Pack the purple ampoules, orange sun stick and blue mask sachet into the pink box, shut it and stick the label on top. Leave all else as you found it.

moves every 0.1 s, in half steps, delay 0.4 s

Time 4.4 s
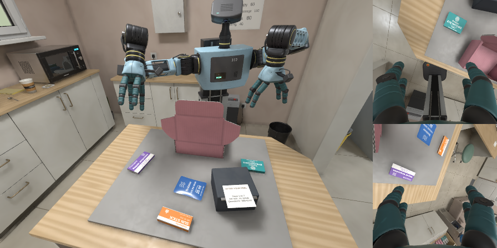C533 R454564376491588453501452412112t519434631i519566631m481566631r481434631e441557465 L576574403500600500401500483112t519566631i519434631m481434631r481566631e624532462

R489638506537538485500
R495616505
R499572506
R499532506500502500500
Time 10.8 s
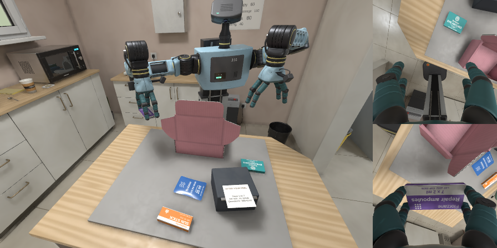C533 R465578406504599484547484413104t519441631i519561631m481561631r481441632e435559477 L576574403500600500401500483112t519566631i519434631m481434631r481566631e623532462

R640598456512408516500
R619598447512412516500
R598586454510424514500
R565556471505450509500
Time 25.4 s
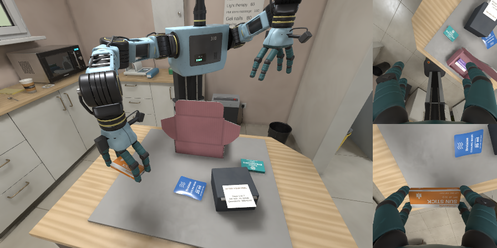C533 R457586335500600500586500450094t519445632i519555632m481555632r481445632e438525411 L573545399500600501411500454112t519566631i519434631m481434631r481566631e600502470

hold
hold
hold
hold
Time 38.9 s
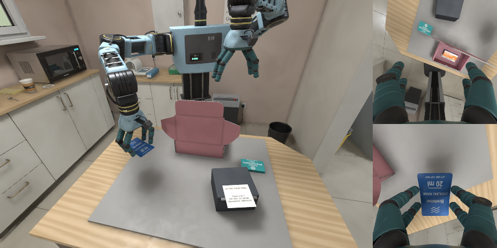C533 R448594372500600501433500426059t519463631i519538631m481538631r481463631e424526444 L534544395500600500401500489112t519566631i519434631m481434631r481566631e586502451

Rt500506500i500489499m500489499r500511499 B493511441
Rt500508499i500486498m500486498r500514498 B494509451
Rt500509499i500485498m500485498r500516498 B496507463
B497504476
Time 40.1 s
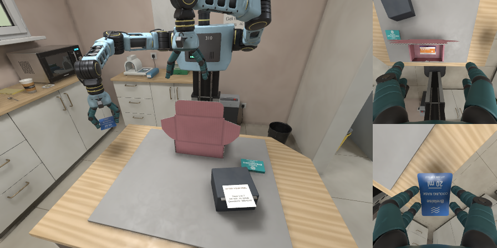C533 R411594409500600501413500451060t519463631i519539631m481539632r481463631e412526485 L500545402500600500402500522112t519566631i519434631m481434631r481566631e567502439

Rm500484498
Rt500508499i500485498m500486498
Rt500507500i500487499m500488499r500513499
Rt500506500i500489499m500489499r500511499
Rt500505499i500491499m500491499r500510499
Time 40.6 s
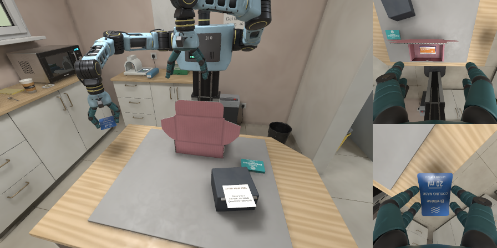C533 R411594409500600500413500451059t519463631i519538631m481538631r481463631e412526485 L500544403500600500402500522112t519566631i519434631m481434631r481566631e567502439

R517496507500490500500t500505499m500492499 L495494505502498510500
R550494518500470500500t500506499i500490499m500491499r500511499 L476484511511496532500
R586492531500444502500i500488499m500489499r500512499 L455468517520494556500
R619488542500422502500t500507500m500487499 L438450523529490577500
R638486547500410502500i500487499r500513499e497484508 L432430522533484590500
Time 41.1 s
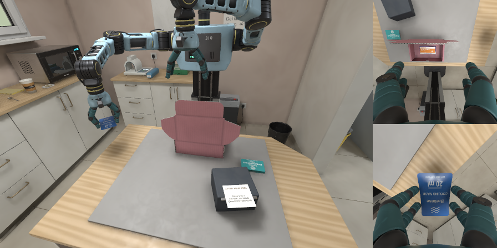C533 R412594409500600500413500451060t519463631i519538631m481539631r481463631e412526485 L500544403499600500402499522112t519566631i519434631m481434631r481566631e568502439

R646486550500404500500 L435408518538480597500
R649488547502402500500 L446386510540474597500
R647490543502400500500 L461368502544470598500
R647492532502400500500 L479358491546468594500
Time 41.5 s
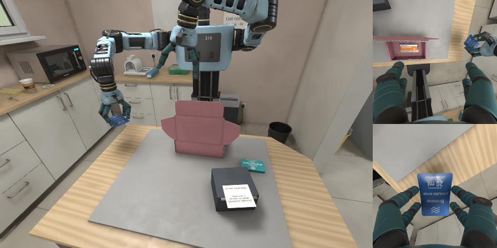C533 R428592415499600500438499422060t519463631i519539631m481539631r481463631e410524488 L490537406463592512409461514112t519566631i519434631m481434631r481566631e575506436

R647496520502400500500e545494444 L499352480551466593500
R649500504502400500500e563492429 L517352466553466591500
R648506486502400500500e579496421 L535356453556464587500
R648512470500400500500e594510415 L554364439560464586500
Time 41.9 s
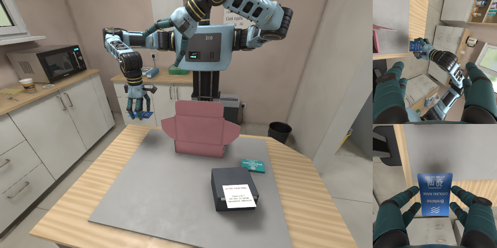C533 R452591421498600499490498400059t519463631i519538631m481538631r481463631e412522485 L480517407419555520442419488112t519566631i519434631m481434631r481566631e586514433

R647518453500402500500e608516417 L572374426562462582500
R646524443500402500500 L588388414565462581500
R645532435498402500500i500488499m500489499r500512498 L603404404567460577500
R639534434498406500500 L617424398570458573500
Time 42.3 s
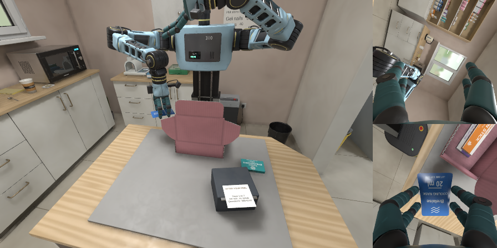C533 R477591420497600499547500412059t519463631i519538631m481538631r481463631e424521473 L484491399401504510492412454112t519566631i519434631m481434631r481566631e596523432

R624532440498416500500 L628448392573456568500
R594524454498436500500 L636476391575454564500
R555512474496462499500 L642504392578452558500
R522504489 L643536396581452551500e566484534
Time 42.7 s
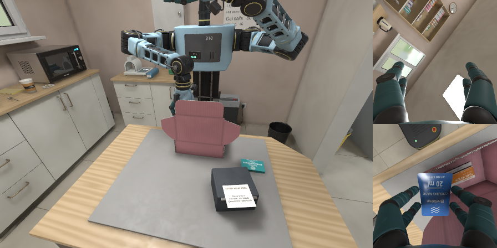C533 R501596409498600498587501451059t519463631i519538631m481538631r481463631e445527460 L500473383409463481539442429112t519566631i519434631m481434631r481566631e603531434

L644568404584450543500
L640600416588450536500
L638630432591450526500
L629652453595454516500
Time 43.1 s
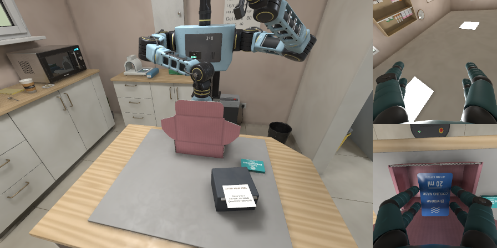C533 R514599403498600498597501477059t519463631i519538631m481538631r481463631e459531457 L524472363435453441570493429112t519566631i519434631m481434631r481566631e614531438

L616668481598460509500
L601678511599468501500
L585682541602476493500e537488536
L570680569603486489500e531488533
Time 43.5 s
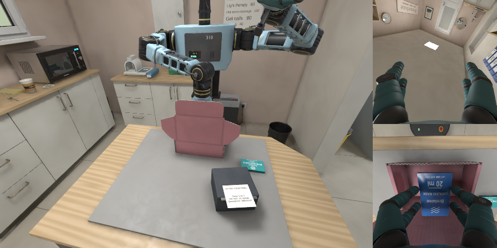C533 R514600403499600497597500477059t519463631i519538631m481538631r481463631e459531457 L548492350462482409583537458112t519566631i519434631m481434631r481566631e625528445

L558670598603496485500
L547656620602506483500
L536634635598516482500
L528612646591524484500
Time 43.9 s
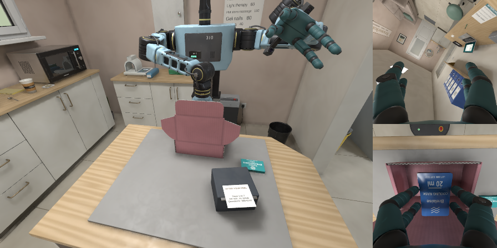C533 R514600403499600497597500477059t519463631i519538631m481538631r481463631e459531457 L564523353477535409587549497112t519566631i519434631m481434631r481566631e632526452

L521592655587530485500
L515578654581532488500
L511564641573530489500
L508548610558526493500
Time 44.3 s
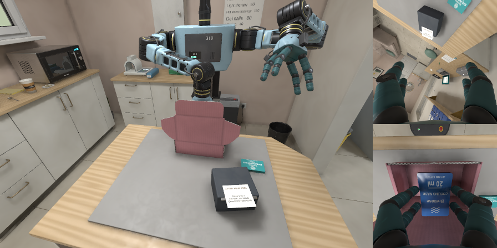C533 R514599403499600497597500477059t519463631i519538631m481538631r481463631e459531457 L572548375478579442592537516112t519566631i519434631m481434631r481566631e636527457

L504528567537516496500
hold
hold
hold
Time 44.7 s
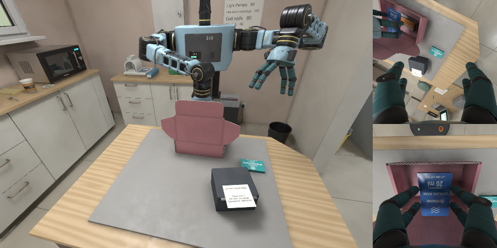C533 R514599403499600497597500477059t519463631i519538631m481538631r481463631e459531457 L574560399477596482596525513112t519566631i519434631m481434631r481566631e639528460

hold
hold
hold
R495500503 L497498506
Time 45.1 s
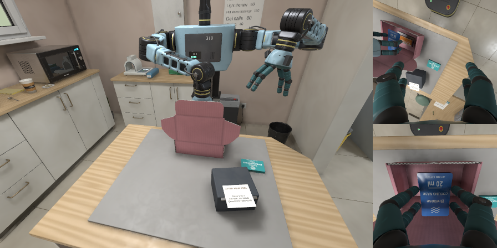C533 R514600403499600497597500477059t519463631i519538631m481538631r481463631e459531457 L574562402478597491597523511112t519566631i519434631m481434631r481566631e639529460

hold
R495500503 L497496506
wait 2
R497498504 L497498504
hold
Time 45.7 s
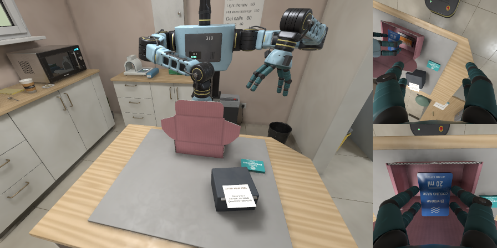C533 R513600403499600497597500477059t519463631i519538631m481538631r481463631e459531457 L574562403478597491597523511112t519566631i519434631m481434631r481566631e639528460

R498502502
R496526501e509508497
R496554499
R496572499
R498574502
R498562502
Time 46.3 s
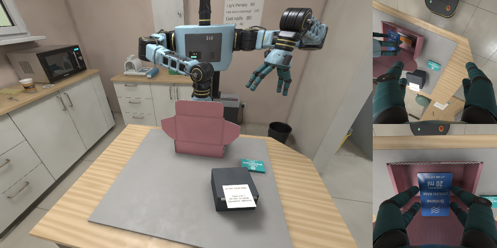C533 R513601403499600497597500477059t519463631i519538631m481538631r481463631e459531457 L574562403478597491597523511112t519566631i519434631m481434631r481566631e639528460

R497550504t500505499i500491499m500491499r500509499
R497530504t500502500i500497500m500497500r500503500
Rt500499500i500501500m500501500r500499500
Rt500497500i500503500m500503500r500497500
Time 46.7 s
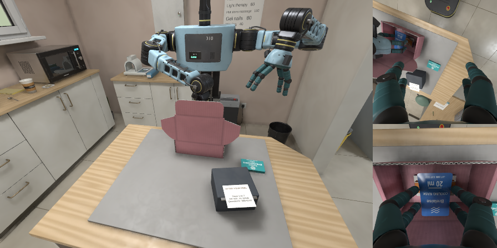C533 R513613402499600497597501477059t519463631i519538631m481538631r481463631e461537457 L574562403478597491597523511112t519566631i519434631m481434631r481566631e639529460

Rt500495500i500504500m500504500r500496500
Rt500488500i500512500m500512500r500488500
Rt500489500r500488500
Rt500493500i500507500m500507500r500492500
